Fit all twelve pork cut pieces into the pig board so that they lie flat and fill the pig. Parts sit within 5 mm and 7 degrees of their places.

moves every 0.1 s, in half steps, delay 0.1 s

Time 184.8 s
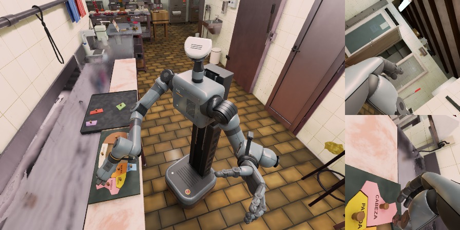C541 R412693355461590519457500410025t517526624i525567625m506567625r487540567e442666456 L541606298412483456454513588096t517513622i529394623m506393625r482393621e600690387

R484458606500478500500
R484464610499478502500
R484470610499478502500
R484474610502476501500
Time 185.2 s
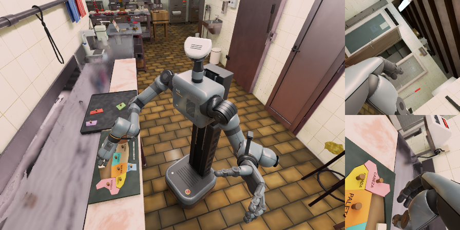C541 R409684376458590511471499404025t517526624i525567625m506567625r487540567e436669478 L541606299412483456454513588096t517513622i529394623m506393625r482393621e600690387

R484474610502476501500
R483478612500476500500
R482480614500476500500
R482484614500476500500
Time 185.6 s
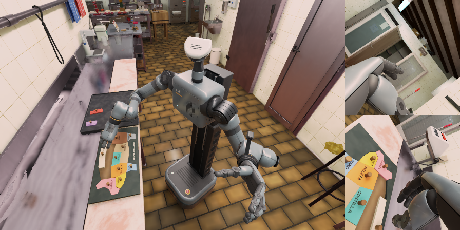C541 R405678399455589503489498401025t517526624i525567625m506567625r487540567e435668504 L541606298412483456454513588096t517513622i529394623m506393625r482393621e600690387

R484486615500476500500
R484490615500476500500
R482492614500476500500
R482496614500476500500e568476588
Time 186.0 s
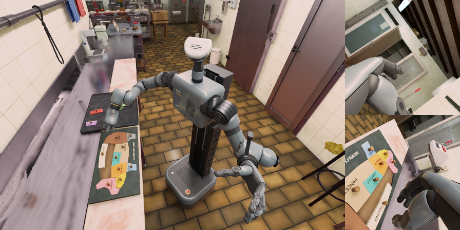C541 R402675423454589494507497400025t517526624i525567625m506567625r487540567e443661530 L541606299412483456454513588096t517513622i529394623m506393625r482393621e600690387

R482498614500476500500e571494570
R481504613500476500500e571506553
R480506615500476500500e565512539
R479510616501478498500
